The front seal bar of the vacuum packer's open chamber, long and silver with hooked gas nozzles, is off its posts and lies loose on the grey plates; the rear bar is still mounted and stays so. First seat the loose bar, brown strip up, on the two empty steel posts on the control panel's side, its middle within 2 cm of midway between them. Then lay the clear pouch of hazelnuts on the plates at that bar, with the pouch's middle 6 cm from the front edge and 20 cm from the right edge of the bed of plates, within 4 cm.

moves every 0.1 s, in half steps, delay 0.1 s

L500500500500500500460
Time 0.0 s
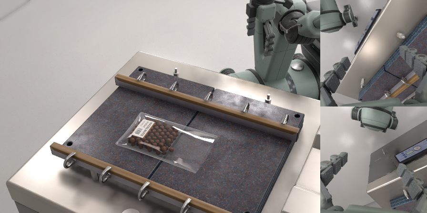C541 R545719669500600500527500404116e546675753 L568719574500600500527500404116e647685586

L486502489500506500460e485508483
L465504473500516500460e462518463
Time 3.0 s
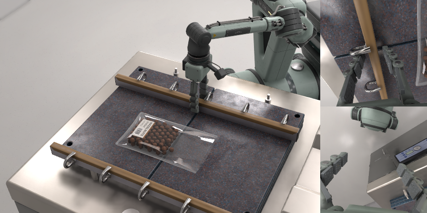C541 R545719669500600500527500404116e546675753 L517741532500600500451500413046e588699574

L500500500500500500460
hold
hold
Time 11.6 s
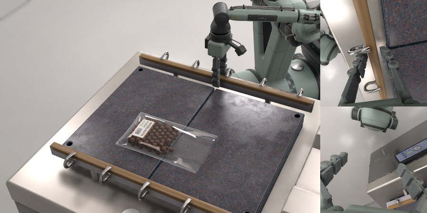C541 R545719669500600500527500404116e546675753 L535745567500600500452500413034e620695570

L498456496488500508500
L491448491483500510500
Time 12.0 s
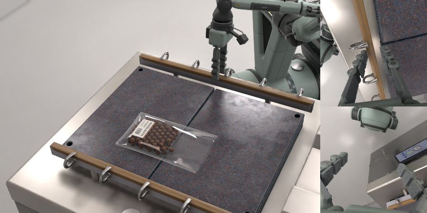C541 R545719669500600500527500404116e546675753 L534736565493599489452487413034e622692573

L455496453469504519516
L451504448469502519500
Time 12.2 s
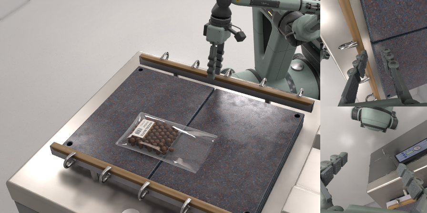C541 R545719669500600500527500404116e546675753 L530734561487597478452475416034e621690574

L448504447470502521500
L446506448470504521500e495496503
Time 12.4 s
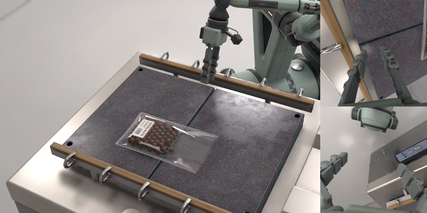C541 R545719669500600500527500404116e546675753 L523734553478591465454459422039e620690574

L448506447469504519500
L448504447469504519500
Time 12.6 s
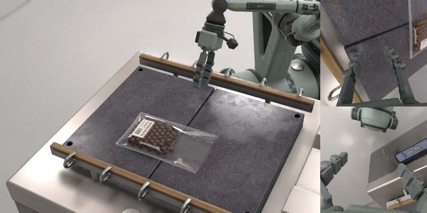C541 R545719669500600500527500404116e546675753 L518735549473586458455450426050e620690574

L448506447470504521500
L448506447470504521500
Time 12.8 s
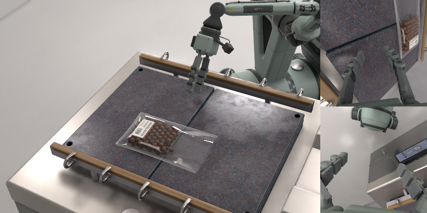C541 R545719669500600500527500404116e546675753 L511735542465577446459436435050e618690574

L448504447470504521500e483514488
L449506449469504519500e481526478
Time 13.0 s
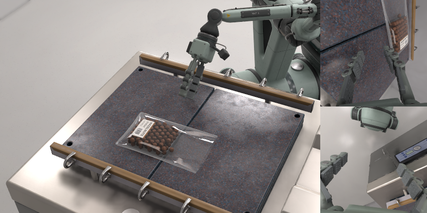C541 R545719670500600499527499404116e546675753 L505736536459567439463426443050e616691573

L454506451471504518500e480524481
L460504459477504518500
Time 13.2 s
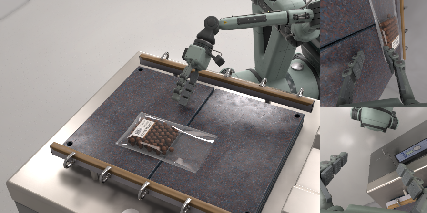C541 R545719669500600500527500404116e546675753 L500736530454558432468418453050e613694571

L467502469482502513500
L475504476485502510500
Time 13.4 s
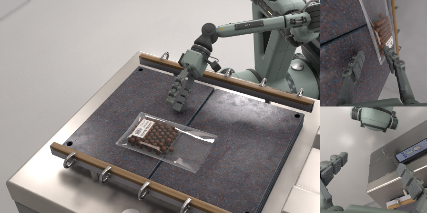C541 R545719669500600499527500404116e546675753 L497736527451552430471414457050e612694571

L486502485490502507500
L497502493
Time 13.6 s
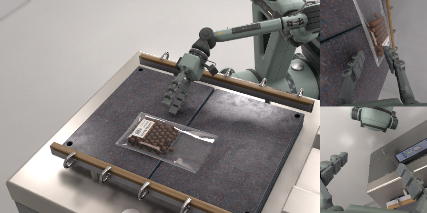C541 R545719669500600499527499404116e546675753 L495737525449547428473412462050e610695571

hold
hold
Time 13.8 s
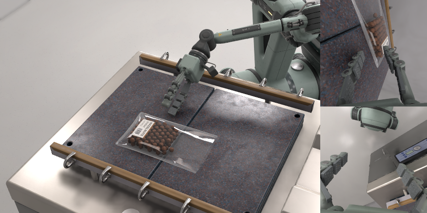C541 R545719669500600500527500404116e546675753 L495737525449546427474411463050e610695570

L489504485
L480508472
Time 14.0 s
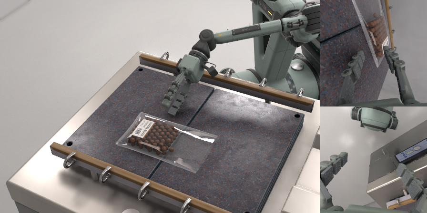C541 R545719669500600500527500404116e546675753 L494737524449546427474411463050e610695570

L476510467
L478508468
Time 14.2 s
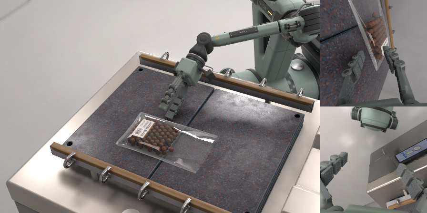C541 R545719669500600500527500404116e546675753 L491738520449546427473411463050e606696570

L478504468
L478502468
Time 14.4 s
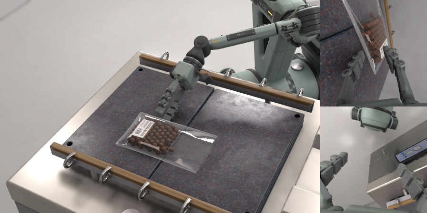C541 R545719670500600499527499404116e546675753 L489738517449546427474411463049e605697570

L480502472
L483500479498500501460
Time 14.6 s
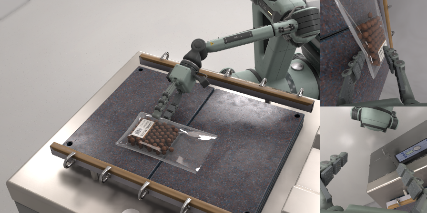C541 R545719669500600500527500404116e546675753 L486739513449546427473411462049e601698570

L489502487498500501460
L497504495500500500460
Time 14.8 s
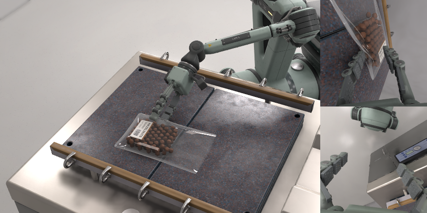C541 R545719669500600500527500404116e546675753 L485739512449546427474411463049e600698570

L501506497
L501506497500500500460
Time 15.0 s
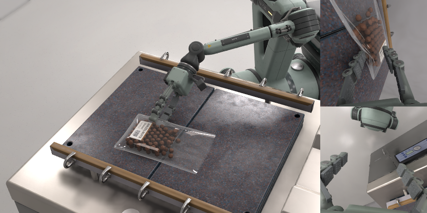C541 R545719669500600500527500404116e546675753 L485739512449546427473411463043e600699570

L500506500500500500462
hold
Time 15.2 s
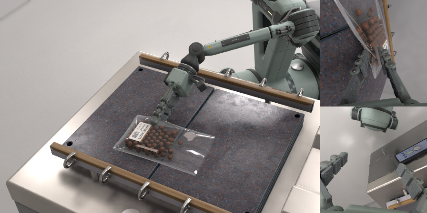C541 R545719669500600500527500404116e546675753 L485740511449546427473411463018e600699570

L500504500
L500506500
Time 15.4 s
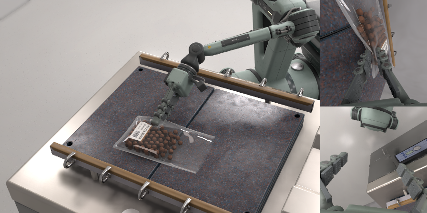C541 R545719669500600500527500404116e546675753 L485740511449546427474411463013e600699570

hold
L500502500
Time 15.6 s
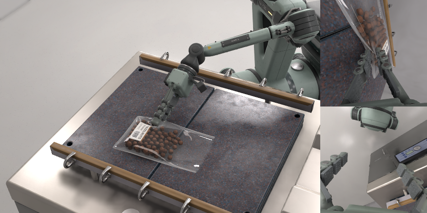C541 R545719669500600500527500404116e546675753 L485740512449546427474411463013e600699570

hold
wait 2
L502490514
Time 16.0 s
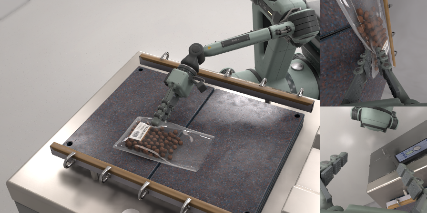C541 R545719669500600500527500404116e546675753 L485740512449546427474411463014e600699570

L507476532e513496500
L508470554504500498500e516498497
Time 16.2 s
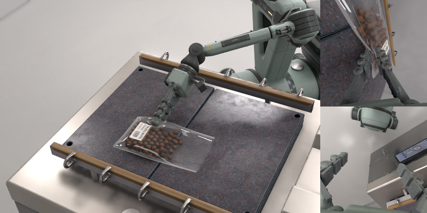C541 R545719669500600500527500404116e546675753 L486739514449546427473411463014e601698570

L508476572507500497500
L506484586508500494500
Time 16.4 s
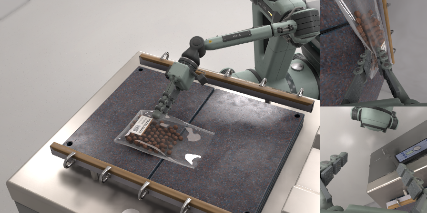C541 R545719669500600500527500404116e546675753 L487736520449547428473412461014e603697570

L505490593509502491500e497492508
L507492594511502490500e498496505
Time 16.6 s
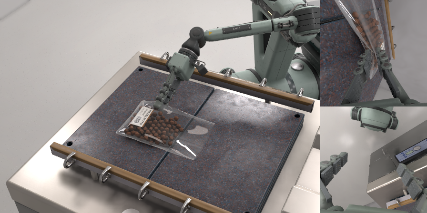C541 R545719669500600500527500404116e546675753 L487735527450550429471413459013e603696571

L511500592514500491500e495496504
L514500595514500491500e495498503
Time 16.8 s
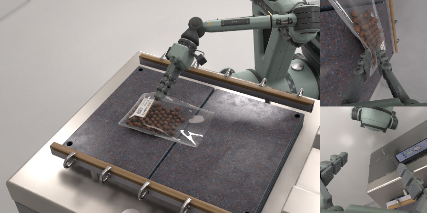C541 R545719669500600500527500404116e546675753 L488734538451554432468416456013e603695572

L520504592514500491500e495492507
L523508591514502491500
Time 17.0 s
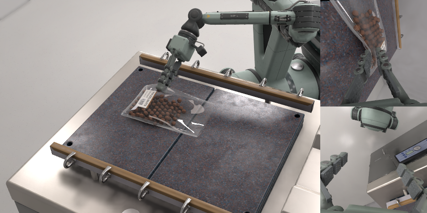C541 R545719669500600500527500404116e546675753 L490734551453560435465420452013e602695572

L525510590513502489500e495492509
L525510579511500490500e489504501
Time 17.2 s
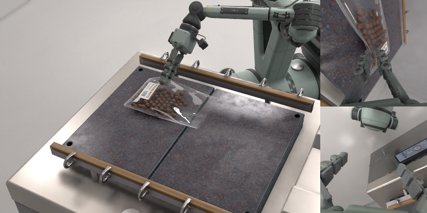C541 R545719669500600500527500404116e546675753 L492735558454563437463422449013e602693573

L521512567510500493500e490502503
L518510551508500494500
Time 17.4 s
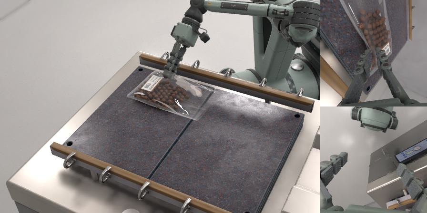C541 R545719669500600500527500404116e546675753 L495736569457567440460426446013e601694574

L511504537506500495500
L505502520
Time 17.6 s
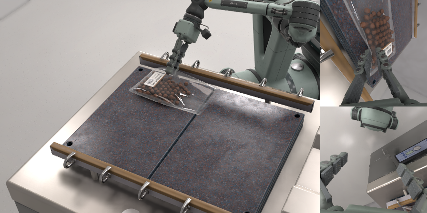C541 R545719669500600500527500404116e546675753 L497737574458570442459428444012e600693575

hold
hold
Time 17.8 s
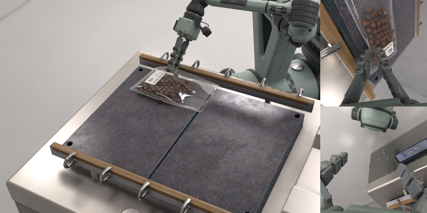C541 R545719669500600500527500404116e546675753 L497737576458571443458429443013e600692575

hold
hold
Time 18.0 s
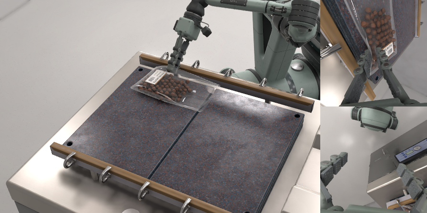C541 R545719669500600500527500404116e546675753 L497737576458571443458429443013e600693575

hold
L500498500
hold
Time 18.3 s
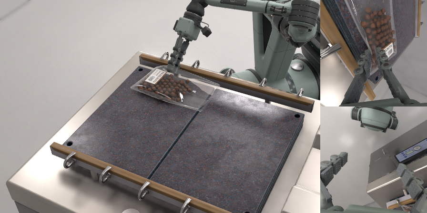C541 R545719669500600500527500404116e546675753 L497737576458571443458429443013e600693575

hold
hold
